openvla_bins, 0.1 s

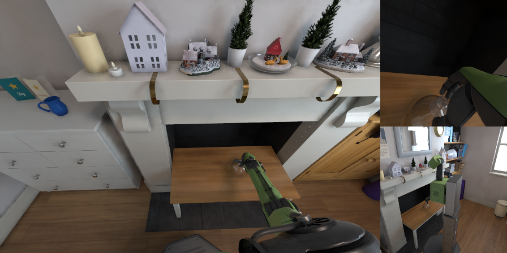R 355 242 919, -8 55 83, 54 -68 50, 46, tips 15 16 124, 24 77 125, 6 77 125, -10 40 66. Base. Head -14 45. Camera 935, 0 -71 -70

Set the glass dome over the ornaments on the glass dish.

128 129 129 128 128 128 123 128 128 128 128 128 128 128 128 128 128 128 128 128 128 128 128 128
